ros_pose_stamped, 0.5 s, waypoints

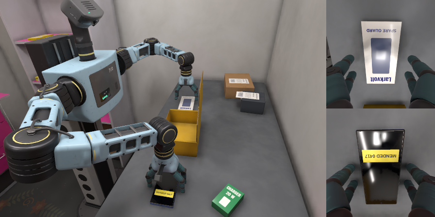R 439 -241 793, 0 0 -100, -100 -6 0, 96, tips 18 -56 131, 19 56 131, -19 56 131, -19 -56 131. L 395 337 832, 1 0 -100, 100 7 1, 101, tips 19 59 131, 19 -58 132, -19 -59 132, -19 59 132. Base. Camera 593 -656 1342, -29 82 -50, 95 29 -7
right_pose: {position: {x: 0.4390, y: -0.2409, z: 0.7928}, orientation: {x: -0.727, y: 0.687, z: -0.001, w: 0.000}}
right_gripper: {position: 0.0964}
right_thumb: {thumb_x: 0.0183, thumb_y: -0.0564, thumb_z: 0.1314}
right_index: {index_x: 0.0186, index_y: 0.0562, index_z: 0.1309}
right_middle: {middle_x: -0.0186, middle_y: 0.0565, middle_z: 0.1311}
right_ring: {ring_x: -0.0186, ring_y: -0.0561, ring_z: 0.1312}
left_pose: {position: {x: 0.3950, y: 0.3369, z: 0.8318}, orientation: {x: 0.681, y: 0.732, z: 0.001, w: 0.003}}
left_gripper: {position: 0.1013}
left_thumb: {thumb_x: 0.0186, thumb_y: 0.0593, thumb_z: 0.1315}
left_index: {index_x: 0.0186, index_y: -0.0582, index_z: 0.1319}
left_middle: {middle_x: -0.0186, middle_y: -0.0588, middle_z: 0.1317}
left_ring: {ring_x: -0.0186, ring_y: 0.0589, ring_z: 0.1319}
base: {forward: 0.0000, left: 0.0000, turn_left: 0.000}

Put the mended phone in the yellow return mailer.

right_pose: {position: {x: 0.4390, y: -0.2409, z: 0.7886}, orientation: {x: -0.727, y: 0.687, z: 0.000, w: -0.001}}
right_gripper: {position: 0.0872}
right_thumb: {thumb_x: 0.0191, thumb_y: -0.0486, thumb_z: 0.1305}
right_index: {index_x: 0.0186, index_y: 0.0505, index_z: 0.1308}
right_middle: {middle_x: -0.0186, middle_y: 0.0507, middle_z: 0.1308}
right_ring: {ring_x: -0.0186, ring_y: -0.0509, ring_z: 0.1311}
left_pose: {position: {x: 0.3957, y: 0.3376, z: 0.8298}, orientation: {x: 0.681, y: 0.733, z: 0.004, w: 0.001}}
left_gripper: {position: 0.1034}
left_thumb: {thumb_x: 0.0186, thumb_y: 0.0599, thumb_z: 0.1313}
left_index: {index_x: 0.0186, index_y: -0.0597, index_z: 0.1313}
left_middle: {middle_x: -0.0186, middle_y: -0.0605, middle_z: 0.1312}
left_ring: {ring_x: -0.0186, ring_y: 0.0606, ring_z: 0.1314}
